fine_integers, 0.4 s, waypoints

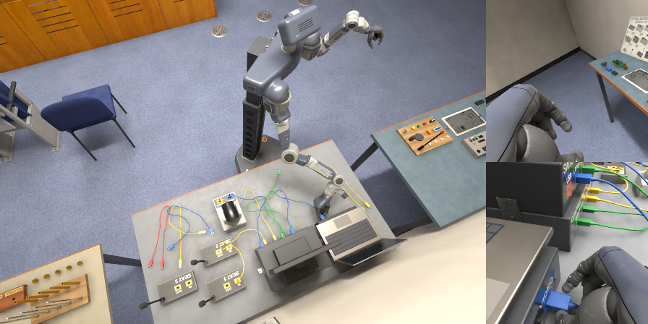R 562 -466 47, 45 -39 -80, -67 -74 -1, 11, tips 11 31 123, 15 70 126, 6 45 63, -10 43 56, -22 41 51. L 413 471 474, 47 2 -88, -61 -72 -34, 14, tips 15 -27 124, 15 -67 125, 6 -43 74, -10 -40 66, -22 -39 60. Base. Camera 306 -976 1477, -20 38 -90, 88 47 0
56246,-46585,4666,26077,-10017,8652,1123,1097,3098,12307,1496,6961,12643,641,4482,6270,-1003,4303,5584,-2183,4149,5092,41317,47140,47428,-26645,10669,-6514,1359,1473,-2678,12437,1520,-6742,12520,615,-4333,7419,-991,-3994,6605,-2155,-3941,5995,0,0,0

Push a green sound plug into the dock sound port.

53716,-45311,9574,25923,-9827,8895,1954,1447,2344,12450,1503,7136,12526,641,4385,7286,-996,4107,6316,-2143,3991,5703,41269,47126,47447,-26643,10670,-6507,1372,1415,-2669,12471,1505,-6714,12513,653,-4360,7440,-995,-3986,6605,-2092,-3959,5936,7,-5,-1
